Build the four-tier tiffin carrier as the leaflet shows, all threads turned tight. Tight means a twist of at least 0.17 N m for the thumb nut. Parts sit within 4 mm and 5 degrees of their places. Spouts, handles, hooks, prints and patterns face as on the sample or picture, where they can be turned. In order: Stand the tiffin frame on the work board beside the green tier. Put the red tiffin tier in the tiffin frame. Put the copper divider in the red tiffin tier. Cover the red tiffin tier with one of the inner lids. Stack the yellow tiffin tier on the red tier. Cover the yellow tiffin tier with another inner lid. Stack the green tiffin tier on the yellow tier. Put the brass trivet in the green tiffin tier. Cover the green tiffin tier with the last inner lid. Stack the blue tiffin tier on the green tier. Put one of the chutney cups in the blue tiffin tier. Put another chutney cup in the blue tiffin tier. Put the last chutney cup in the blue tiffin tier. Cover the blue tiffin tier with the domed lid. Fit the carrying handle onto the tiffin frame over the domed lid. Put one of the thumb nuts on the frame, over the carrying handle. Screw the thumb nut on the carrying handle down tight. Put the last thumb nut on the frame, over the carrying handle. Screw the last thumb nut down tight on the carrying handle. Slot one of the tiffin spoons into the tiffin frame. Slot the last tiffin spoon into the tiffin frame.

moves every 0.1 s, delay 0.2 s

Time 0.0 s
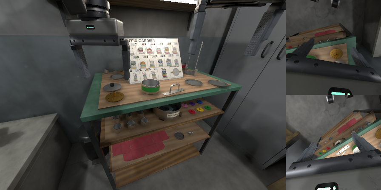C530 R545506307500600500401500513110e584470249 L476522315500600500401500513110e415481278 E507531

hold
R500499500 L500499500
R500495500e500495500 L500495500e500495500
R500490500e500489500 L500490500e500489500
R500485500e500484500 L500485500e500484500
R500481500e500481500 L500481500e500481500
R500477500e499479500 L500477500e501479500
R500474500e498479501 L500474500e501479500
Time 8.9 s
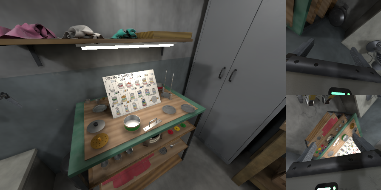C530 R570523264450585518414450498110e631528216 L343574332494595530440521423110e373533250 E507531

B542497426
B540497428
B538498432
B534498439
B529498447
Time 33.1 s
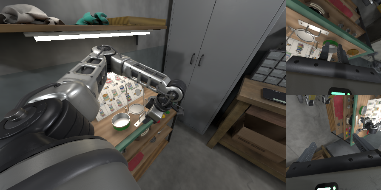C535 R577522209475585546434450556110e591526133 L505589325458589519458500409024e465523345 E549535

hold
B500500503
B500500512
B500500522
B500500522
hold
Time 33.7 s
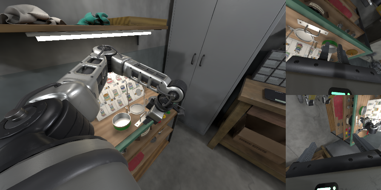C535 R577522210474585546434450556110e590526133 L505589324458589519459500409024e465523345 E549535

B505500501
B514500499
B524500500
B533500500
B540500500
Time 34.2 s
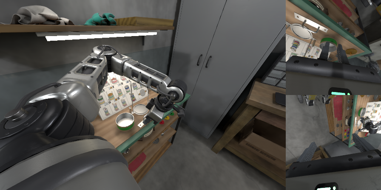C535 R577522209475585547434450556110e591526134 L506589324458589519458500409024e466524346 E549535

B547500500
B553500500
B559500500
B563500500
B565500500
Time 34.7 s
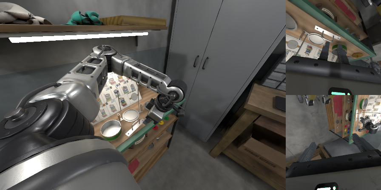C535 R577522209475585546434450556110e591526133 L505589324458589519458500409024e466523345 E549535

B567500500
B567500500
B566500500
B564500500
B561500500
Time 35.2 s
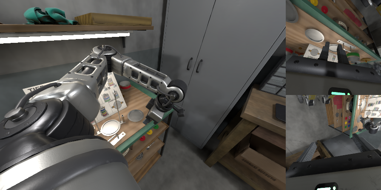C535 R577522209475585546434450556110e590526133 L505589324458589519458500409024e465523345 E549535

B556500500
B550500500
B543500500
B536500500
B527500500
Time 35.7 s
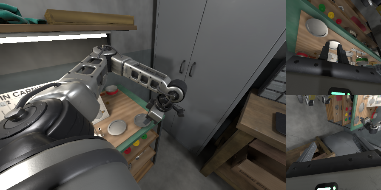C535 R577522210474585546434450556110e590526133 L505589324458589519459500409024e465523345 E549535

B519500500
L499499499500500500500 B510500500
hold
hold
hold
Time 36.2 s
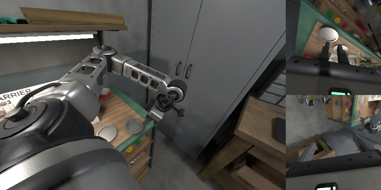C535 R577522210474585546434450556110e590526133 L505589324458589519459500409024e465523345 E549535

hold
hold
L496499506500497499500
L490499513500493498500
L480500523499489497500
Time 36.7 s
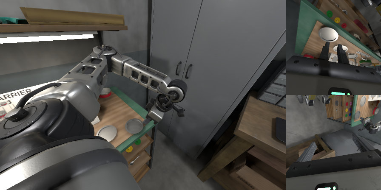C535 R577522210474585546434450556110e590526133 L505589324458589519459500409024e466523345 E549535

L472502530498485495500
L469502533498483494500
L468502534499483494500
L469502535500483495500
L469502535500483495500
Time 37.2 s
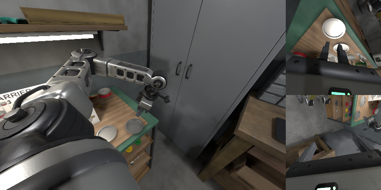C535 R577522209474585546434450556110e591526133 L494589338462592507481500402024e444527342 E549535

L469502535501483494500
L469501535501482494500
L469501535501482494500
L469502536502483495500
L469502536502483495500
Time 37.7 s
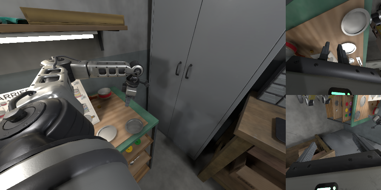C535 R577522209474585546434450556110e591526133 L477590357472596496515500401024e425531333 E549535

L469502536502483495500
L469501537503483495500
L470501537504483495500
L470502537504483495500
L469502537504483495500
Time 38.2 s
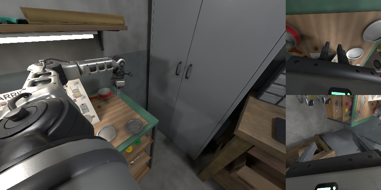C535 R577522209475585546434450556110e590526133 L459591378485598491547499412024e419533329 E549535

L470501537505483496500
L470501537505483496500
L473501535504485497500
Re500501500 L477501531504487498500e521494514
L484501522504490498500
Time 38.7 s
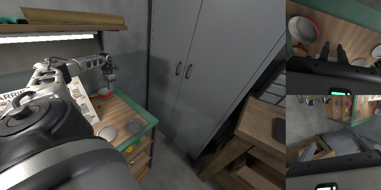C535 R577522209475585546434450556110e590526133 L442592398497600495573499432024e423532332 E549535

L491499514503494499500
L496500506
hold
L501500500500500500500
hold
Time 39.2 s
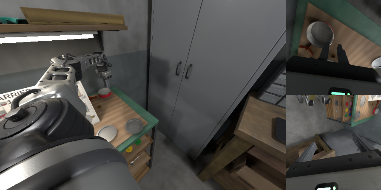C535 R577522209475585546434450556110e591526133 L433592409500600500583500444024e432530337 E549535

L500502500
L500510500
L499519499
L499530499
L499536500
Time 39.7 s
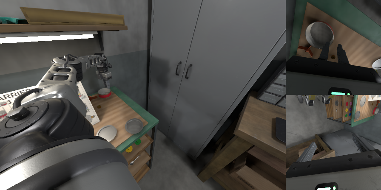C535 R577522209475585546434450556110e591526133 L434595409500600500583500444024e432531337 E549535

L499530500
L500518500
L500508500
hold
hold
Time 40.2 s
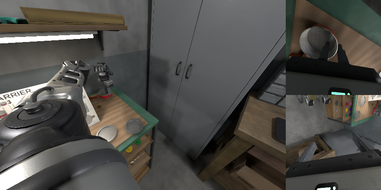C535 R577522210475585546434450556110e591526133 L433609408500600500583500444024e435536339 E549535

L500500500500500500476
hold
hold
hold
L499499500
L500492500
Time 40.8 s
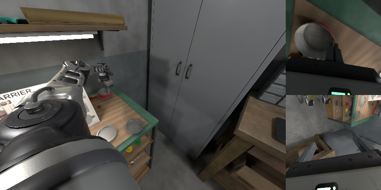C535 R577522209474585546434450556110e591526133 L433609408500600500583500444002e435536339 E549535

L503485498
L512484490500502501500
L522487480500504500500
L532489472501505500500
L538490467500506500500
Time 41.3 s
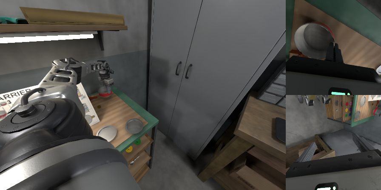C535 R577522209475585546434450556110e591526133 L437604405500600500582500443002e430533336 E549535

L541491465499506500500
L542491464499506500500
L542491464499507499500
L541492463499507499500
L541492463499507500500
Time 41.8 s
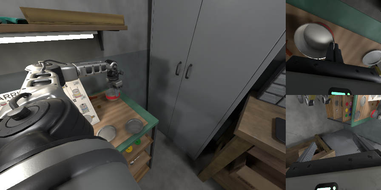C535 R577522210474585546434450556110e591526133 L458598387499600501575501434002e418533328 E549535

L541492464499507500500
L541492464499506500500
L541492464499506500500
L541492464500507500500
L541492464500507500500
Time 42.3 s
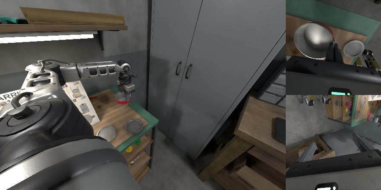C535 R577522210475585546434450556110e591526133 L480593366500600500567501425002e419533328 E549535

Re501500500 L541491464499506500500e522492515
L540491465499506499500
L536491469500506499500
L531494472500505500500
L523495480500503500500
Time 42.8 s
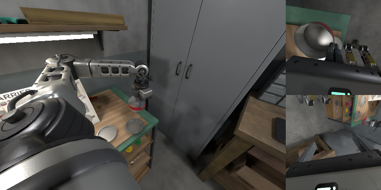C535 R577522210474585546434450556110e591526133 L502589347500600500557500418002e429530336 E549535

L514497488500502500500
L506499495
hold
L500499500
hold
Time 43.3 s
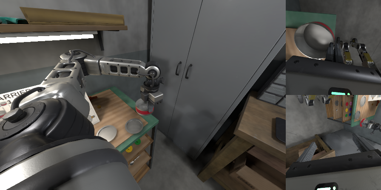C535 R577522209475585546434450556110e591526133 L511587339500600500553500415002e439527340 E549535

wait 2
B497500500
B491500500
B481500500
B471500499
B462500499
B455500499
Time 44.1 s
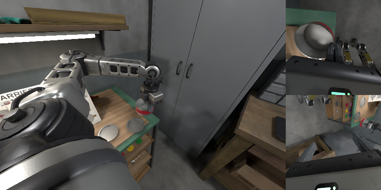C535 R577522210474585546434450556110e590526133 L511587339500600500553500415002e439527340 E549536

B448500499
B442500499
B438500499
B435500499
B433500499
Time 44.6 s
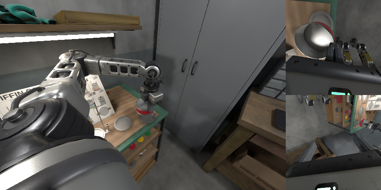C535 R577522210474585546434450556110e591526133 L511587339500600500553500415002e439527340 E549535

B433500499
B435500498
B438500498
B443500499
B448500499
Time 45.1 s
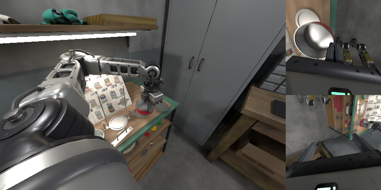C535 R577522209475585546434450556110e591526133 L511587339500600500553500415002e439527340 E549535

B454500499
B462500499
B471500500
B480500500
B490500500
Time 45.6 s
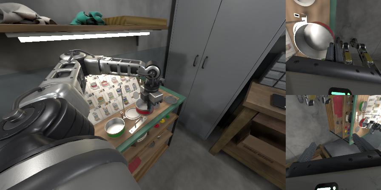C535 R577522209475585546434450556110e591526134 L511587339500600500553500415002e440527341 E549535

hold
hold
hold
hold
hold
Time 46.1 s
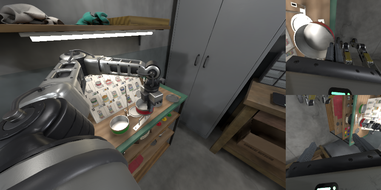C535 R577522209475585546434450556110e590526133 L511587339500600500553500415002e439527340 E549535

L500500500
hold
hold
L496504504
L491509510
L484516519
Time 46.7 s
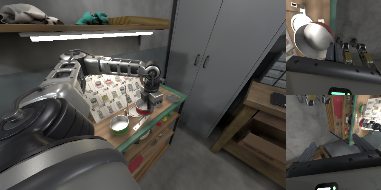C535 R577522209474585546434450556110e591526133 L511587339500600500553500415002e439527340 E549535

L479523527500501500500
L478526531
L480524531501500500500
L484520524
L489517517
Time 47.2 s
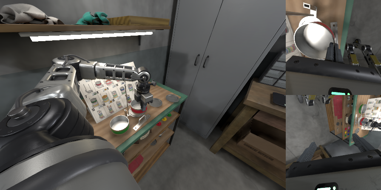C535 R577522209475585546434450556110e591526133 L501598352500600500552500415002e432531337 E549535

L495513509
L499510502
L501508500
L500507500
L500504500
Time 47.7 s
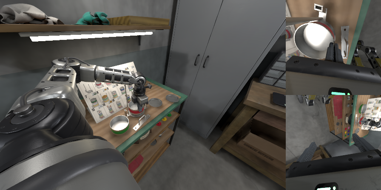C535 R577522209475585546434450556110e591526133 L497607358500600500552500415002e431532337 E549535

hold
hold
L500501500500500500511
hold
hold
hold
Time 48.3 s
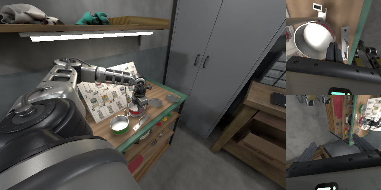C535 R577522210475585546434450556110e591526133 L498608358500600500552500415007e432533337 E549535

L500495500
L500488500500500499500
L503481496
L507476489
L513473479500500500516
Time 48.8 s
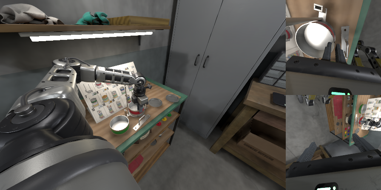C535 R577522209474585546434450556110e591526133 L497606358501600500552500415013e431532336 E549535

L519472470
L521473467
L519475469e514490506
L515481476
L509488485
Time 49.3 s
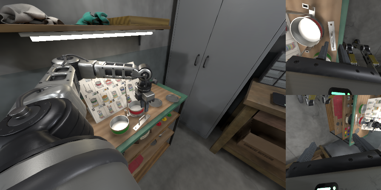C535 R577522210475585546434450556110e591526133 L505591346501600501552500415029e433530338 E549535

L505494492
L502498497
hold
L500500500
hold
